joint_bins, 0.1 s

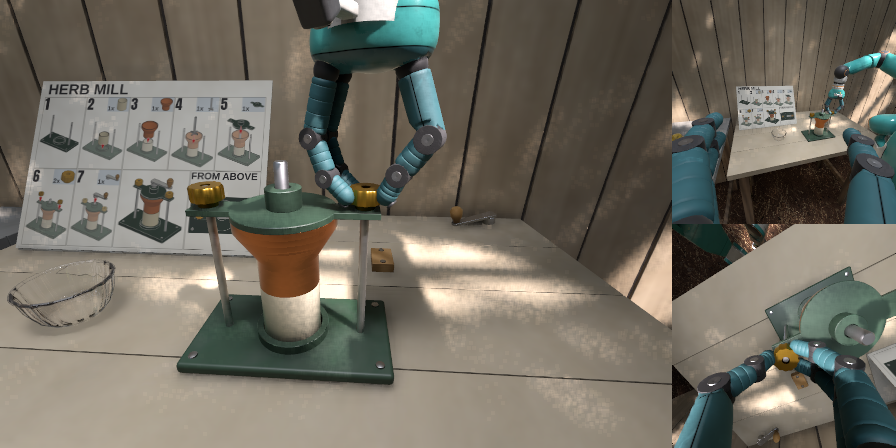R joints 114 68 -96 119 106 -75 33, 395 -171 168, -2 -1 -100, 80 60 -2, 16, tips 0 -17 145, 12 15 146, -12 18 146. L joints 13 44 82 117 -55 104 -109, 247 440 376, 68 -72 -10, -73 -69 0, 126, tips 0 75 145, 12 -74 147, -12 -74 147. Torso joints 469. Base. Head -26 23. Camera 190 -41 235, 83 -41 -39, -44 -90 0

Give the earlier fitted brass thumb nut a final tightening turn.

129 128 126 128 128 130 166 2 128 128 128 128 128 128 128 128 128 128 128 128 128 128 128 128 255 128 128 128 128 128 128 128 128 128 128 128 128 128 128 128
